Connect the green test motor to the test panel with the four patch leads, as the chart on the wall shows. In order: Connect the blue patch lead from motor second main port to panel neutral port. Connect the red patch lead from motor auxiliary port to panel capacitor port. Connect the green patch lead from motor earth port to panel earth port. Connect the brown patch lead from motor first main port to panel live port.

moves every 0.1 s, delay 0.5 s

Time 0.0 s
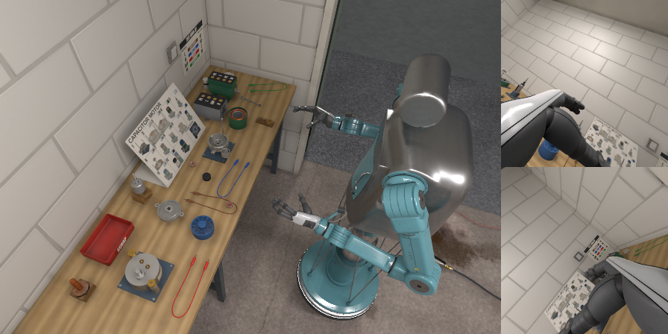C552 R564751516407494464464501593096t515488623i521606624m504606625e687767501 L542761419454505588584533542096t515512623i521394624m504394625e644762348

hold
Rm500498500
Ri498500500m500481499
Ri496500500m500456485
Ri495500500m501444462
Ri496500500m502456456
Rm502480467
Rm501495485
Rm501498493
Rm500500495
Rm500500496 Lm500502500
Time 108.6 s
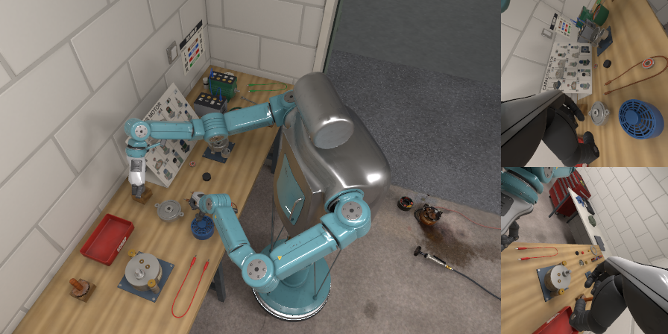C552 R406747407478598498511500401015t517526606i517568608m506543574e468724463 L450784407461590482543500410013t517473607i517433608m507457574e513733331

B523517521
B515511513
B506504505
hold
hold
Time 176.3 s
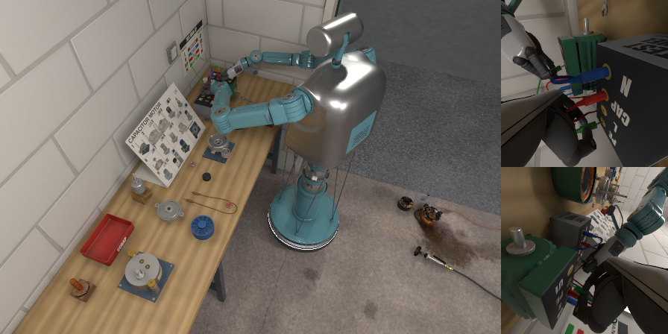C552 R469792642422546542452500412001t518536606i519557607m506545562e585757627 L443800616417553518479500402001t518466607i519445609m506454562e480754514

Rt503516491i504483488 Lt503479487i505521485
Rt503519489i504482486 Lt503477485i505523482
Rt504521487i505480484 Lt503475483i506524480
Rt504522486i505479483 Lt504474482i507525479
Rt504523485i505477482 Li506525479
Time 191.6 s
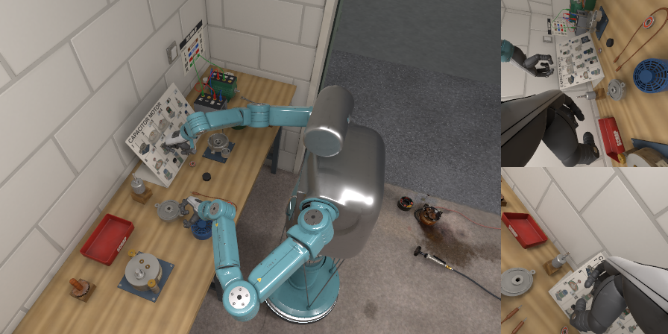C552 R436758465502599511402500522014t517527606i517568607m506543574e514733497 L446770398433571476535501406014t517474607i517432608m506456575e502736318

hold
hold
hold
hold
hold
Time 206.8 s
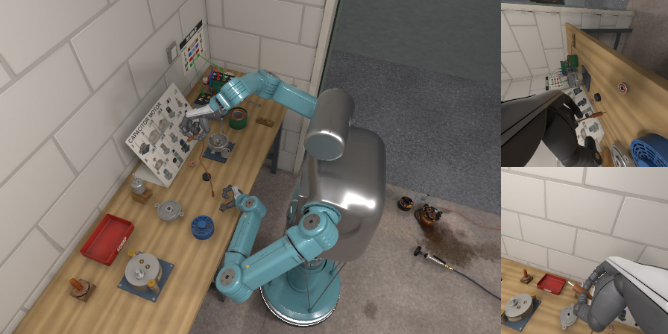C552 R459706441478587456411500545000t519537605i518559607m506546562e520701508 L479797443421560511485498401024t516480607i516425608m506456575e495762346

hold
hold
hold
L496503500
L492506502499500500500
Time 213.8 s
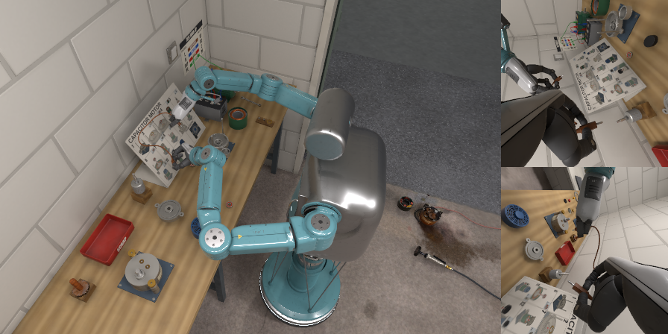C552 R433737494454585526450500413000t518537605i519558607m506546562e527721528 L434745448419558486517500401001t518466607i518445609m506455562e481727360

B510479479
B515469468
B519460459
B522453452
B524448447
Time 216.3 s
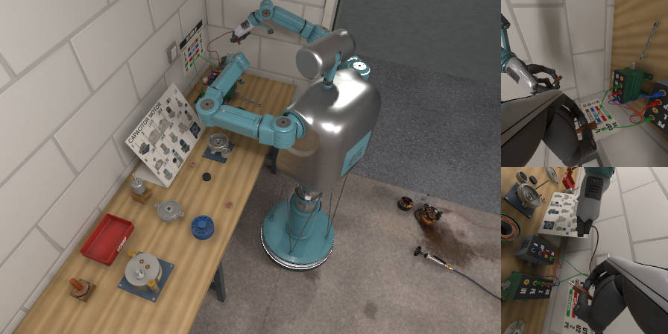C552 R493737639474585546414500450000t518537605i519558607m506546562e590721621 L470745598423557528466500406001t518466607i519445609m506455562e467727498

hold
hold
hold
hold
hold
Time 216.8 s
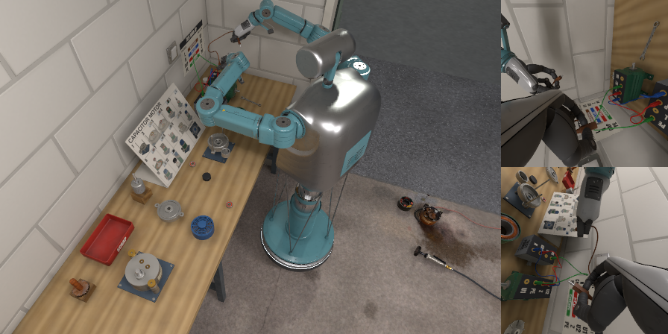C552 R493737639474585546414500450000t518537605i519558607m506546562e590721621 L470745598423557528466500406001t518466607i519445609m506455562e467727498

hold
R499502500502497501500 L494506502500498499500
R498504500505494503500 L488512504500496499500
R495508500507491505500 L482520506499496499500
R493512500509488507500 L479524507499496499500
R491517500509487508500t502509495m500499501 L477527508500496498500
R490521500509487508500 L478529509500497498500
R489524500509487509500 L481531509500497499500
R488527500509487509500 L483532509500497499500
R487532500508487509500 L486533509500497499500
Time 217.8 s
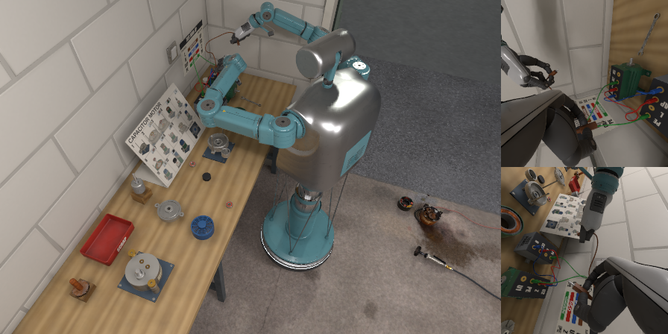C552 R490741639460577550422500437000t518537605i519558607m506546562e592725622 L462754601423559522472500404001t518466607i519445609m506455562e468731499

R487535499508487510500 L488533510
R488540500507487510500 L491534510500499500500e508513509
R490545501506487510500 L494535510500499500500
R491549500504491507500 L496536510
R493549500503496504500 L498535510
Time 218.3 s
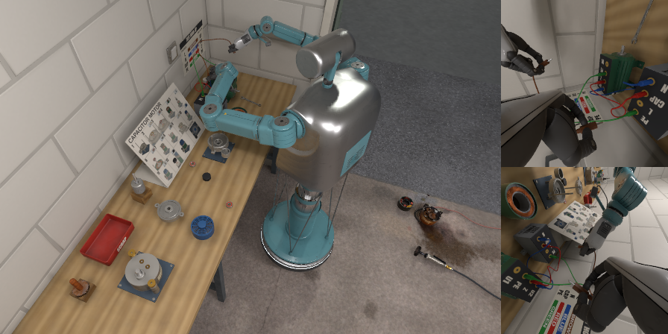C552 R483753639439563549437500422000t519537605i519558607m506545563e593737621 L453769605423561518477500403001t518466607i519445609m506455562e471739502

R496543500 L500531508
R498537500 L502525506t501486493i502513492
R499527500 L502518505
R499518499 L501513504
R500509500 L500507502
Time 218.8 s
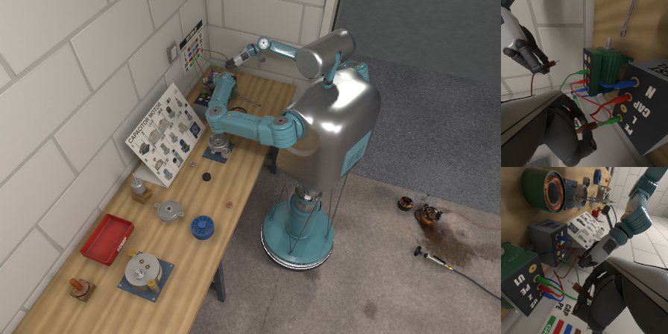C552 R477778639423548542452500412000t519537605i519558607m506545563e590754615 L450790611423561517478500402001t518466607i519445609m506455562e476747508

hold
hold
hold
hold
hold
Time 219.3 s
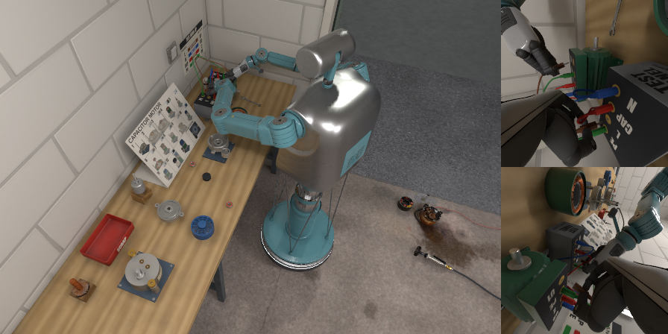C552 R477789639423548542452500412000t519537605i519558607m506545563e587759610 L450797613423561517478500402001t518466607i519445609m506455562e480752511

hold
R500501501 L500501501
R499502502 L500502501
R499502502 L501503502
R499502502 L501504501
R500503502 L501504501
R500503501 L500504500
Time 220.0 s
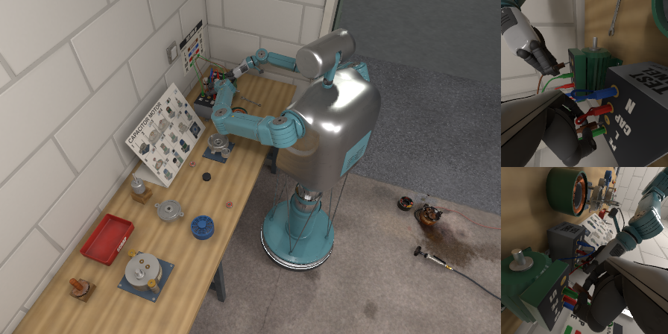C552 R477789639423548542452500412000t519537605i519558607m506545563e587759610 L450797613423561517478500402001t518466607i519445609m506455562e481752511

R501504500 L500504500
R501504499 L500504500
R503503498 L500504499
R504502497e507501504 L501504499
L501503499t502484491i503516489
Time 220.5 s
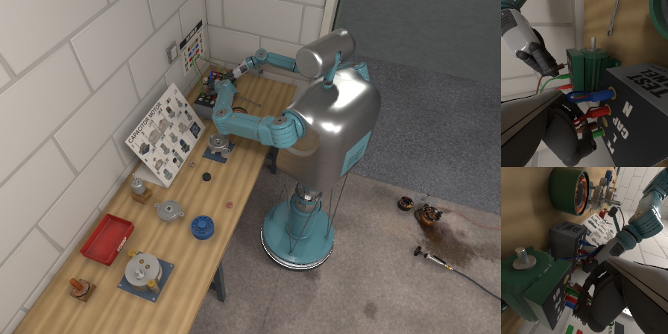C552 R476790640423548542452500412000t519537605i519558607m506545563e586759610 L450799613423561517478500402001t518466607i519445609m506455562e482753511

R502502499t503512494i502489493 Lt502482489i503518487
Rt503514492i502487491 Lt503479487i504520485
Rt503517490i502484489 Lt503477485i505522483
Rt503519488i502482487 Lt504475483i506524481
R501503501t503521486i502480485 Lt504474481i506525479
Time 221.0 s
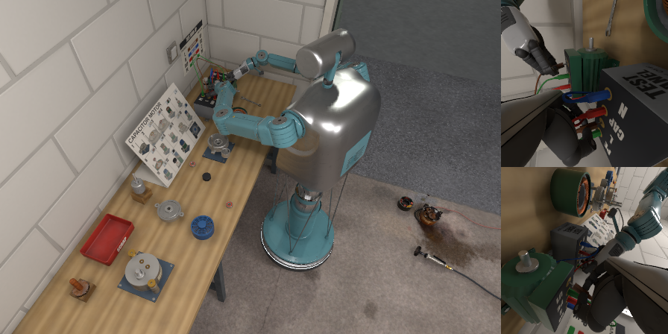C552 R477791639423548542452500412000t518537605i519558607m506545563e588760610 L451800613423561517478500402001t517466607i519445609m506455562e482753511

Rt504522485i503479484
Rt505523484i505478484
hold
hold
R503502498 L501503499498500492500
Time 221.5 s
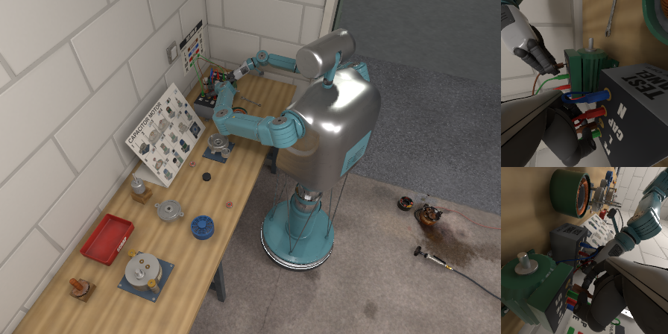C552 R478791639423548542452500412000t518538605i519559607m506545563e588760610 L451800613423561517478500402001t517466607i518445609m506455562e482753511

R505504497 L501504498497500486500
R504508497 L501508498497500489500
R502513498 L501512499
R501515500 L501517499
R502520500 L501520498
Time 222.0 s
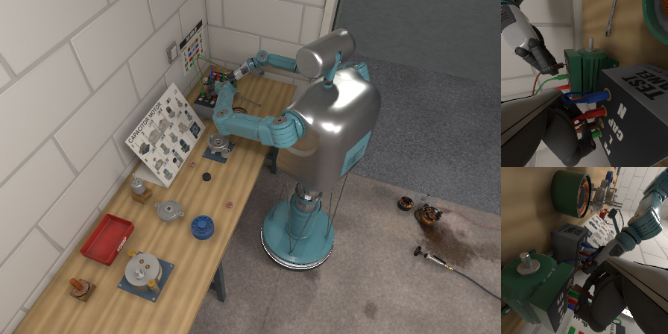C552 R478792639423548542452500412000t518538606i518558608m506545563e589760611 L451800613424562517478500402000t517465607i518445610m506455562e482752511

R501522500 L500522499
R499521500t504523484 L500523500
R501522502 L500521498
R502521503 L501522496
R501520502 L500521497
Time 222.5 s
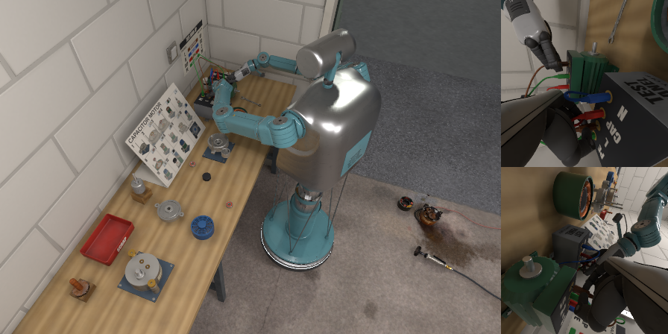C552 R479794638423547542452500412000t517538606i518559608m506545563e589762609 L451803613432571516478501402000t516465607i518444610m506455562e482752512

L500521499498499499500
hold
R500518501
hold
hold
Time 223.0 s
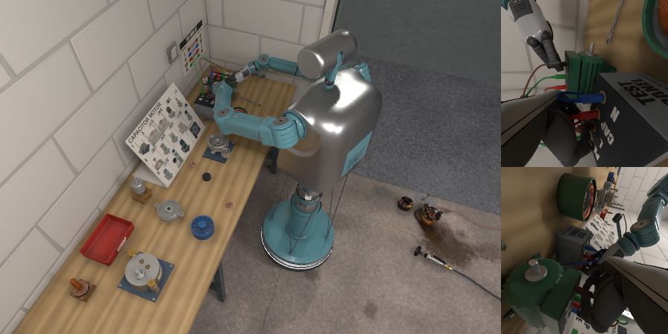C552 R479796638422547542452499412000t513539604i518560608m506545563e588763609 L451804612432571517478502403000t514464606i518443610m506455562e482753512

R500511501 L500513499
R500505501 L500505499e497496499
R500501502 L500502499
R500499502 L500499499
R500499501 L500499499i507527477
R501499501
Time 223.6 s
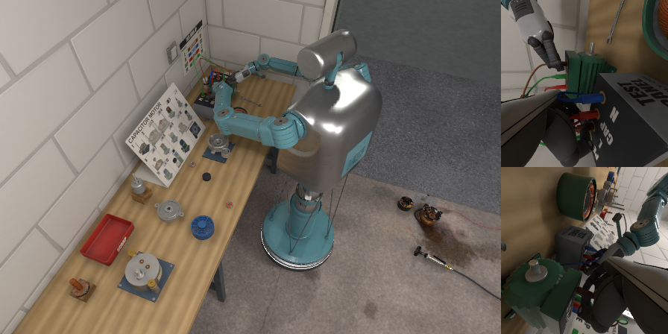C552 R479796638422547542452499413000t513539605i518559608m506545563e589763609 L451804612432571517478502402000t514464606i518443610m506455562e482753512

R501500501
Rt505517489i504481488 L501501499t505475482i507526478
R501501501t502506497i502493497 Lt504482490i505519485m500500503
Rt500499500i500501500 Lt502496497i501503494m500501506
Rt500498500 Lt501507501i499490497m500503509
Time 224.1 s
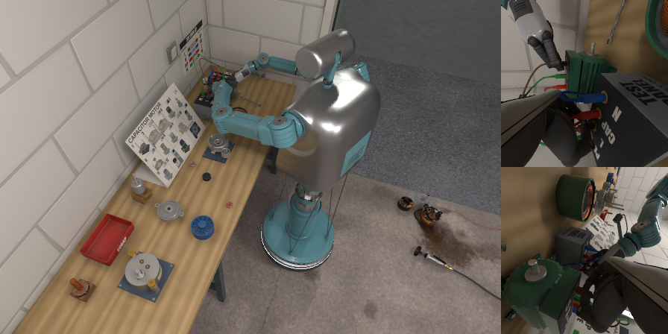C552 R479795638423548542452500412000t514539605i518559608m506545563e590762610 L451804612432572515478501402000t516465606i518444610m506455562e481751512

Rt500498500i499502500 Lt501509501i499488497m500501510
Rt500497500i500502499 Lt501511502i499488499m500500509
Rt500494501i499505499m500500502 Lt500506500i499495500m500498506
Rt501490502i499508499m500499506 Lt500502499m500499505
Rt502492502i499506499 Lt500499499i500501501m500499504
R499500500i500502500m500500506 Lm500499504
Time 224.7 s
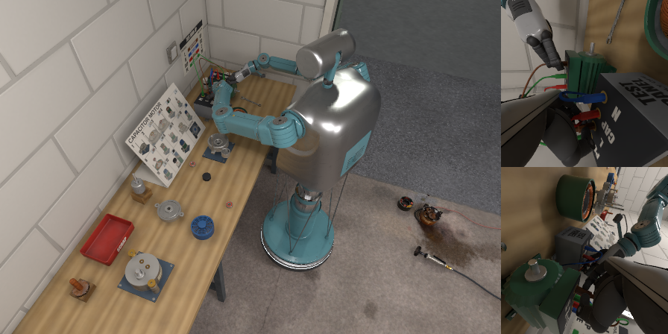C552 R479795638423548542452500412001t514537605i518561609m506545563e590762610 L451804612432572515478500402003t517467606i518440607m506457568e481751512

R500499500t502496500i500501500m500500506 L499502499t499503500i499497500
R504496498t500492499i499505500 L502498498t498509501i499491500
R509491496t499488501i498511501 L507493497t498511502i498489501
R514484492 L514487497m500500501
R520477489i499506501m500500501e531494517 L520481497m500501499
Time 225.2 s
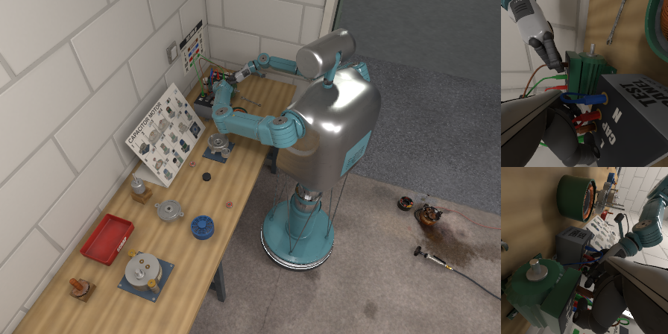C552 R479795638423548542452500412014t516528607i517569607m506544569e590762610 L452803612432572515478500402015t517474606i517432608m506456575e481751512

R527470486t500497501 L525473495t500502500m500501498
R531465483 L530469493m500501497
R533462481 L532467493
R534463482 L532467493
R536470488499498499500 L532467493
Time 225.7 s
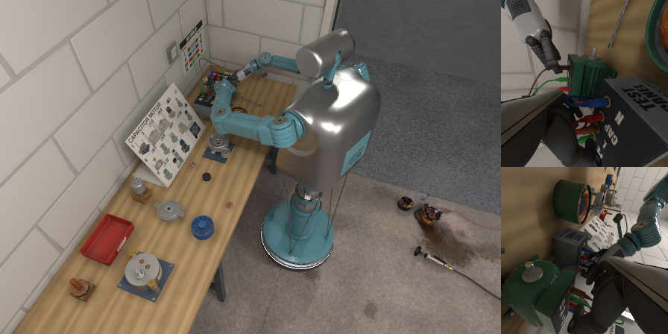C552 R485789635423548542452500412031t515516608i516579609m506544574e599762614 L457798611432572515478500402031t515485608i516421609m506456577e479750509

R537478495 L532468492e498485505
R533487501499498499500 L532469490500500501500
R526494504499498498500 L531470486500499502500
R515498503 L529473482500498502500
L525476480500498503500
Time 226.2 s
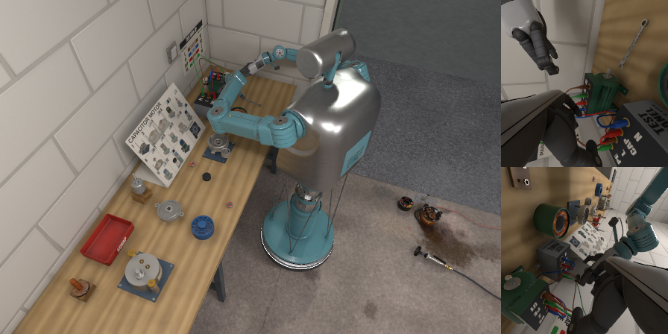C552 R503770627423549542452500412032t516514608i516579609m506544574e620754622 L473781607432572515478500402032t516486608i516421609m506457574e476745508

L520482481500498503500
L515487485500498503500
L508493492500499502500
hold
hold
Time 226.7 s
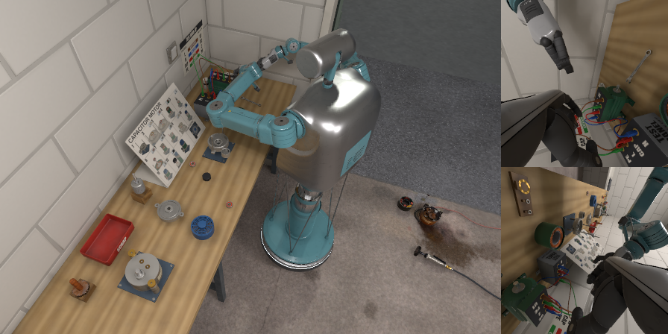C552 R514767627423551540454500411032t516514608i516579609m506544574e630751623 L488767600430570515480500402032t516486608i516421609m506457574e476739510

hold
hold
L500500500
hold
hold
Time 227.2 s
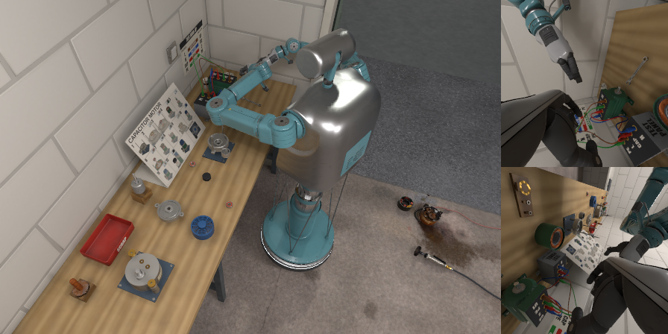C552 R514767627423551540454500411032t516514608i516579609m506544574e630751623 L493762595427567514481500402032t516486608i516421609m506457574e476738511

hold
hold
hold
hold
hold
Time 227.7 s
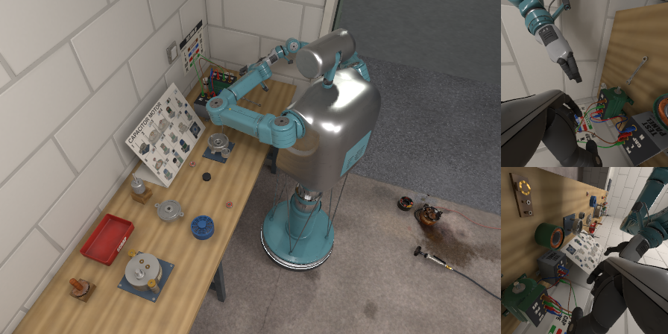C552 R514767627423551540454500411032t516514608i516579609m506544574e630751623 L493762595427567514481500402032t516486608i516421609m506457574e476738511

hold
hold
hold
hold
hold
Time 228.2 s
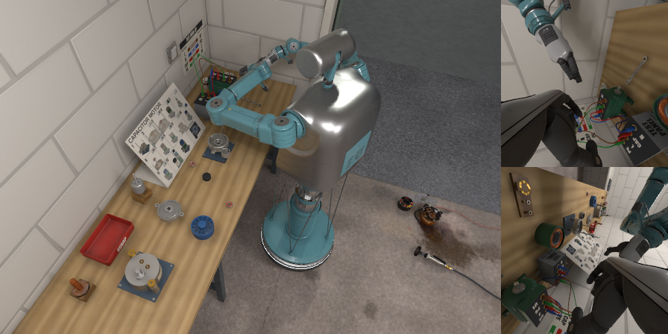C552 R514767627423551540454500411032t516514608i516579609m506544574e630751623 L493762595427567514481500402032t516486608i516421609m506457574e476738511

done
